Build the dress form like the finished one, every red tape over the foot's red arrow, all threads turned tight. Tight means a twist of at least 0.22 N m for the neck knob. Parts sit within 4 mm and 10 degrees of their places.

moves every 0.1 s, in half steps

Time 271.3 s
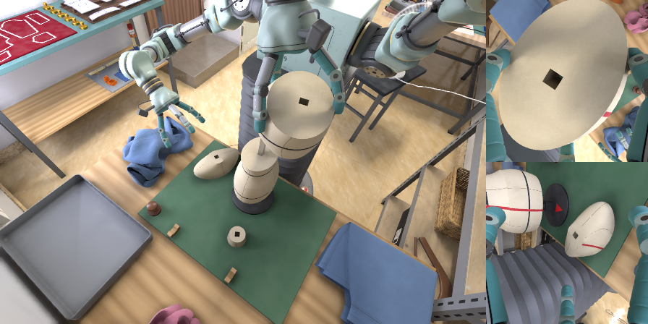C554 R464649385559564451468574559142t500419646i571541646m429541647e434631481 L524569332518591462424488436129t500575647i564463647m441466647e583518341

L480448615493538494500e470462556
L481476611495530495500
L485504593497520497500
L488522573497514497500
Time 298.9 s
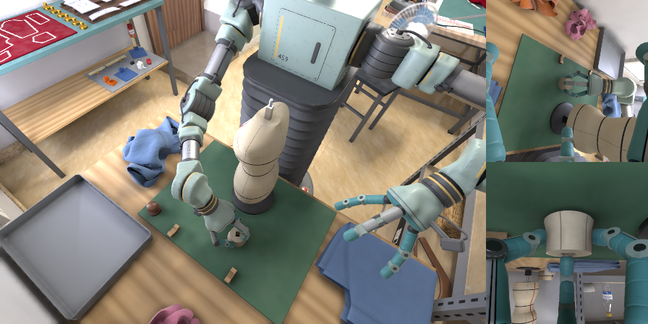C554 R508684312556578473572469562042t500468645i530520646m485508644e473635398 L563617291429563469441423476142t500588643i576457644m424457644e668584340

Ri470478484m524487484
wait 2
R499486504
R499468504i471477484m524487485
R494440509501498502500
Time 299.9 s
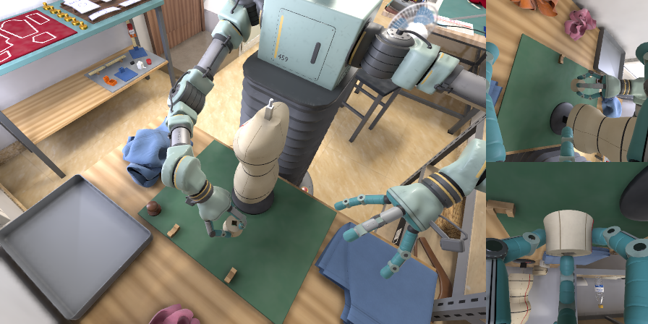C554 R504666315556580478568470567041t500467645i531519646m486508644e465628398 L563617291429563469441423476142t500588643i576457644m424457644e668584340

R461362542501466504500e452410484
R460360544501462504500
R462358544501460504500
R464358547501460502500
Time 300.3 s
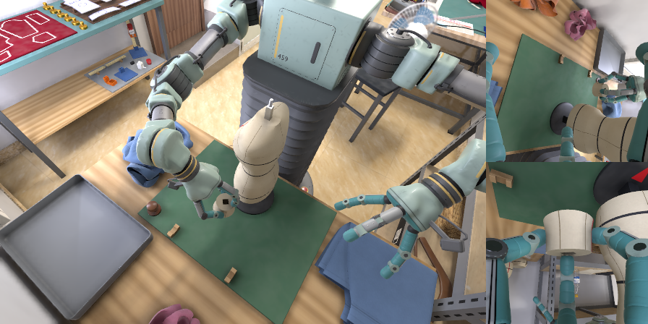C554 R498644322557581490554472579041t500467646i531519646m486508644e457614397 L563617290429563469441423476142t500588643i576457644m424457644e668584340

R468356546501460502500
R470356546502460500500t500525490i471476483m522488486
R474356547502460500500
R480356549502460499500
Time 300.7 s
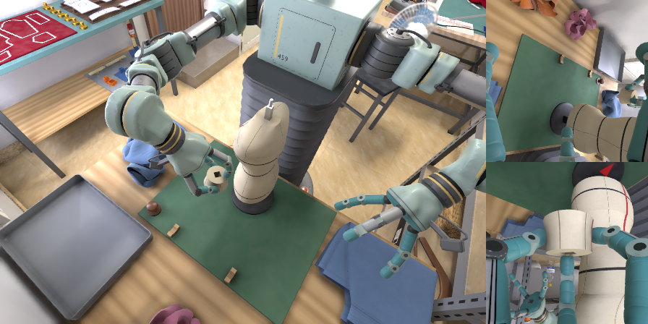C554 R494625328557582502539471588041t500467646i531519646m486508644e452595395 L563617290429563469441423476142t500588643i576457644m424457644e668584340

R486356548502460499500
R494356550503458497500i470475483m521489487
R502356550503458497500
R512356550501458494500
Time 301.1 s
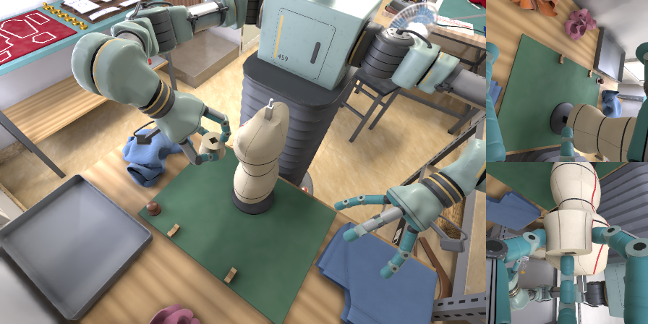C554 R492600337556581517515469594041t500467645i532518646m486509644e453575394 L563617290429563469441423476142t500588643i576457644m424457644e668584340

R524358551501460494500
R540364553502460492500i470475482m520489487
R557372553502460492500e568380498
R576388552502460490500t500525489m519489488e575390498
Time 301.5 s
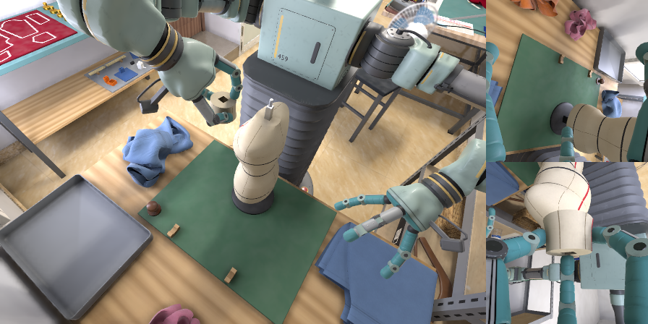C554 R497581344554579529495468595041t500467646i532518646m486509644e461555394 L563617290429563469441423476142t500588643i576457644m424457644e668584340

R589406547502464490500e575406496
R599436543502468490500e562438493
R600464537502474492500
R588496528501482494500t501526489m518489489
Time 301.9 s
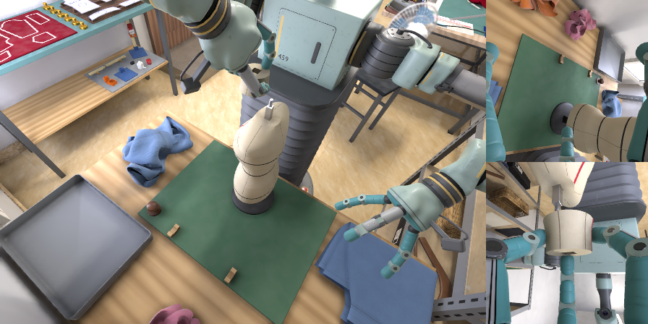C554 R514568351551576541475468591041t500467645i532518646m486509644e470543394 L564617291429563469441423476142t500588643i576457644m424457644e668584340

R571516522
R548530514501494496500
R528530511
R513522507t501525489m517490490
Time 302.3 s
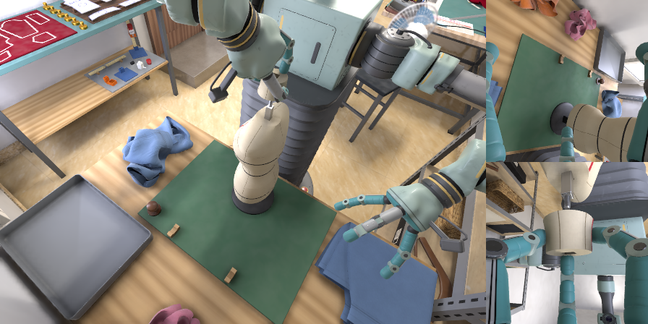C554 R521572352551575543471468590041t500467645i532518646m486509645e470547392 L563617290429564469441423476142t500588643i576457644m424457644e668584340

hold
hold
hold
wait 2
Rt501526489i470474482m516490491
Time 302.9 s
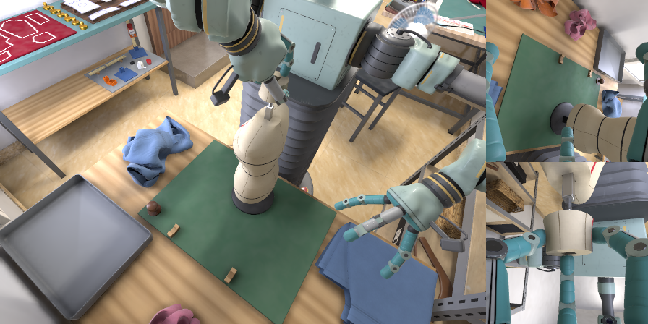C554 R522573352551575543471468590041t500467645i532518646m486509645e469548392 L563617290429563469441423476142t500588643i576457644m424457644e668584340

R499500506
R498502508
Rt501525490i471474482
hold
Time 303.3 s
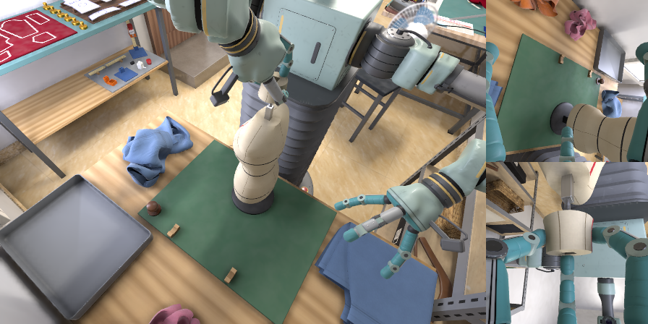C554 R521574353551575543471468590041t500467645i532518646m486508645e469549392 L563617290429563469441423476142t500588643i576457644m424457644e668584340

Rt501525489m515491491
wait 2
R501500502502502500500
R501502502506504500500t501525489m514491492
R502506500508506500500
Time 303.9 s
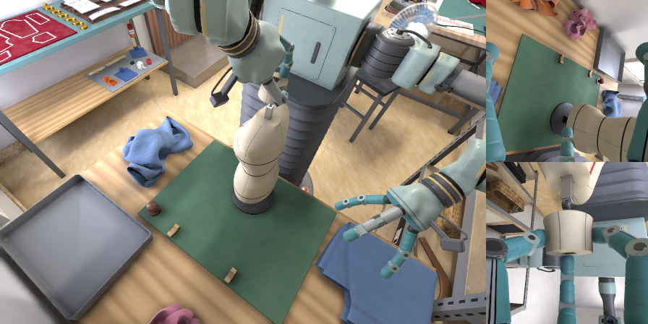C554 R522574352551574544472466590041t500467645i532518646m486508645e469549392 L563617290429563469441423476142t500588643i576457644m424457644e668584340

R502508500509506498500
R501514502
R501520504
R501524504t501525489i471473481m513492493
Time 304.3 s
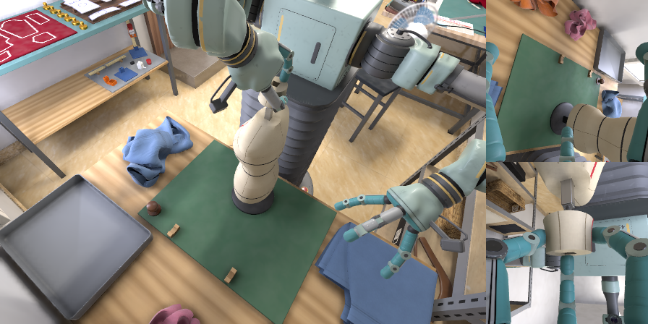C554 R522577352553572545474464589041t500467645i532518646m486508645e469551391 L563617290429563469441423476142t500588643i576457644m424457644e668584340

R499524506
R499526504
R499526506
R501530504
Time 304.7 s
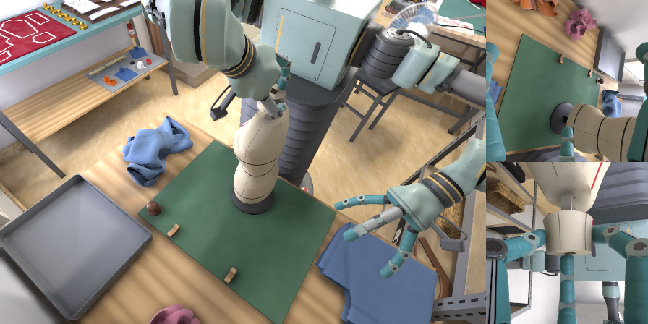C554 R522581352553572545474464589041t500467645i532518646m486509645e467554390 L563617290429563469441423476142t500588643i576457644m424457644e668584340

R501530504t501525490m512492494
R501536504
R500538506
R499536506
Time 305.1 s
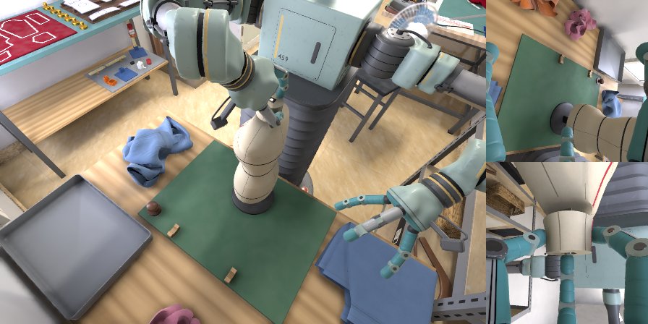C554 R522587352553572545474464589041t500467645i532518646m486508646e465558390 L563617290429563469441423476142t500588643i576457644m424457644e668584340

R499530506
R499518504
R501508504
hold
Rt501525489i472472481m511493493
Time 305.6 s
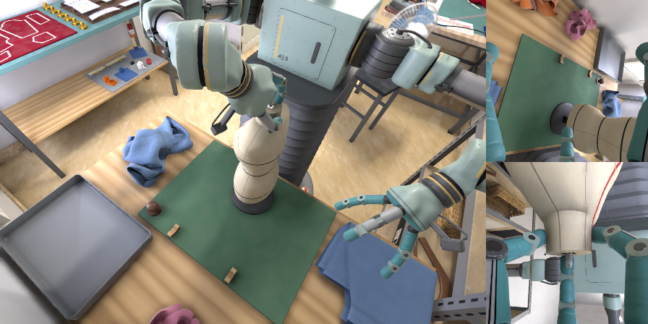C554 R522590352553572545474464589041t500467645i532518646m486508646e464561390 L564617291429563469441423476142t500588643i576457644m424457644e668584340

hold
Rt501525490m511493494
Rt501519493i475481488m508494496
R499500504t500507498i492492497m503498499
Rt500499500i501500500m499500500
R499498504t500498500i502500500m499501500
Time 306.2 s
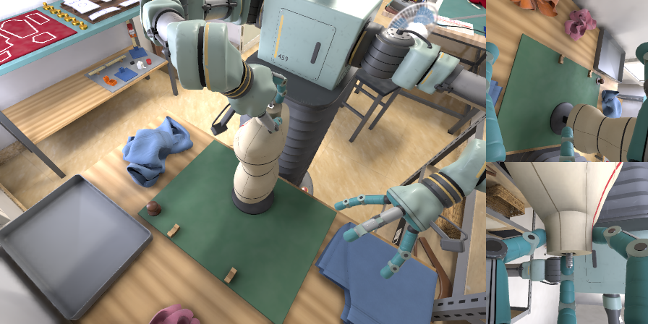C554 R522590352553572545474464589044t500466646i532520646m485509646e464561390 L563617290429563469441423476142t500588643i576457644m424457644e668584340

Rt500497500i503501500m498501500
R497498503t500496500i503501500m497502500
R498496501t500486501i511505500m480512501
R492488498t500485501i512506500m468518499
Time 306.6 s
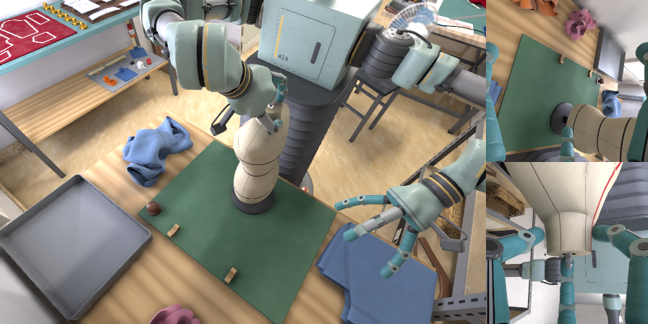C554 R521590352553572545474464589057t500460646i537522647m478513646e464561390 L563617290429563469441423476142t500588643i576457644m424457644e668584340

R485478492t500491500i507504500m477513500
R473468485i501500500m490506500
R461462482498498501500
R445468482494496500500
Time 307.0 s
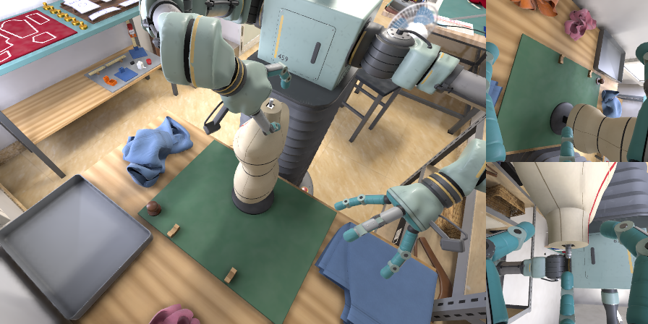C554 R519587350553572545474464589085t500450646i544525647m457525646e467557390 L563617290429563469441423476142t500588643i576457644m424457644e668584340

R432480483489494501500i499500500m500499500
R417504486483488502500t500500501
R408524490478484505500
R407542493474480506500
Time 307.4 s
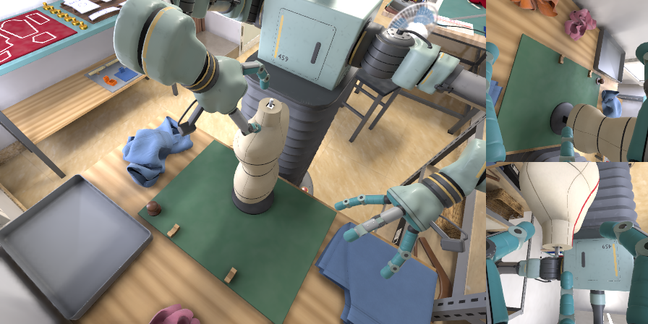C554 R506586345550576542469470590084t500450647i543525647m457525647e468552391 L564617290429563469441423476142t500588643i576457644m424457644e668584340

R413554495474478506500
R424558498476478504500
R438556499478480505500
R451548500482484506500
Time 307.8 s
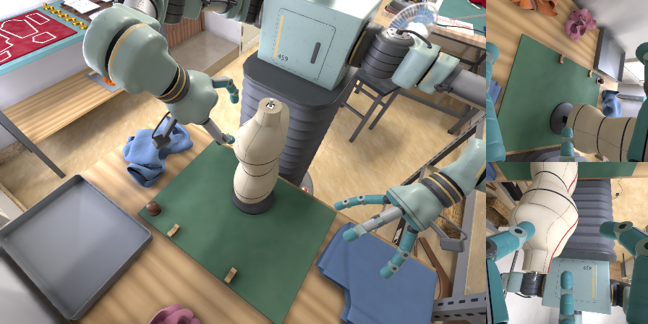C554 R493595344543582537459481589084t500451647i543525647m457525647e463554393 L563617291429563469441423476142t500588643i576457644m424457644e668584340

R463538501484486504500
R475526502
R487512503
hold
